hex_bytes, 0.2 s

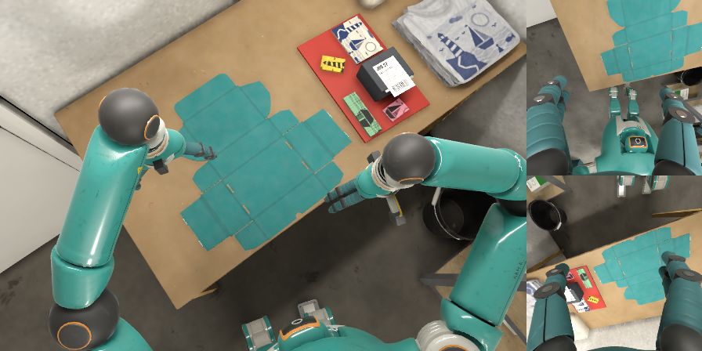R 207 751 160, 0 100 1, -95 0 -32, 126, tips 0 -75 146, 12 74 147, -12 74 147. L -167 681 192, 0 100 0, 95 0 32, 126, tips 0 75 145, 12 -74 147, -12 -74 147. Base. Camera 1112, 0 97 25, 100 0 0

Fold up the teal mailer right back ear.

80080080080080080000080080080080080080080080080080080080080080080000080080080080080080080080080084D68B877
